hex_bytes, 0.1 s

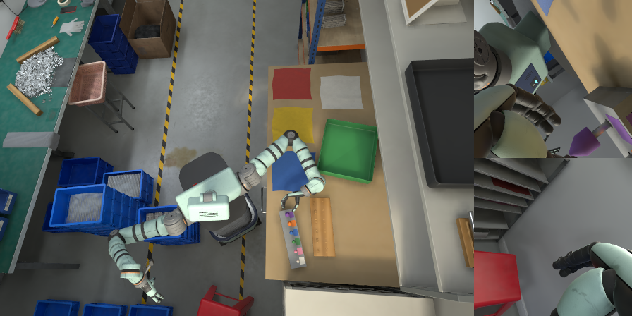R -562 1394 -92, 0 100 0, 48 0 -88, 81, tips 13 -10 103, 18 89 104, 3 90 105. L 82 1507 294, -37 29 -88, 91 -7 -40, 37, tips 13 -14 105, 18 -64 105, 3 -64 105. Base. Camera 1592, -12 92 37, 99 13 0

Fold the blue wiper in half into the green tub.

8008008008008008000008008008008008008008008008007977FD7B280080080085B800800800800800800800800800800800800
